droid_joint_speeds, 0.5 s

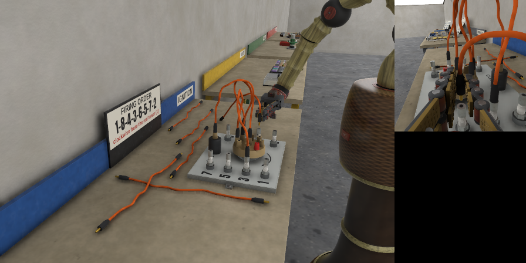R joints 48 28 91 36 70 92 -156, 497 -132 143, 49 86 -11, 87 -49 -1, 13. Torso joints 401. Base. Camera 787 1130 572, -2 -93 -37, -100 2 1

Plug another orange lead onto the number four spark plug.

[0.00, -0.01, 0.00, 0.01, -0.01, -0.02, 0.00, 1.00, 0.000, 0.000, 0.000, 0.000]
